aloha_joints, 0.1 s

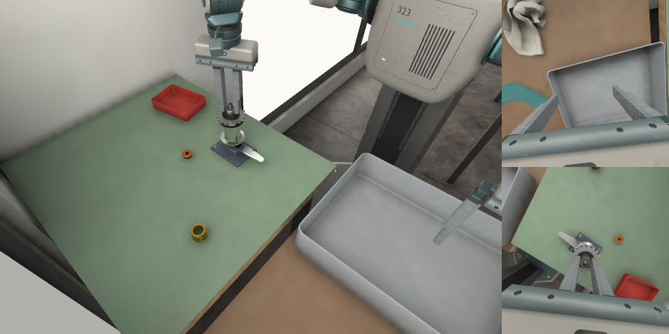R joints 104 44 -93 109 -78 93 -147, 566 -221 1008, 0 1 -100, 53 -85 0, 25. L joints 106 61 -92 110 -79 98 -130, 542 365 1022, 0 0 -100, 0 -100 0, 128. Torso joints 647. Base. Camera 927 256 1459, -44 -49 -75, -74 67 -1
[1.851, 1.062, -1.607, 1.920, -1.371, 1.717, -2.271, 1.00, 1.820, 0.771, -1.617, 1.906, -1.365, 1.624, -2.566, 0.20, 0.647, 0.000, 0.000, 0.000]

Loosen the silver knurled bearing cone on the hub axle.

[1.852, 1.062, -1.607, 1.920, -1.370, 1.718, -2.271, 1.00, 1.821, 0.772, -1.617, 1.908, -1.363, 1.624, -2.565, 0.31, 0.647, 0.000, 0.000, 0.000]
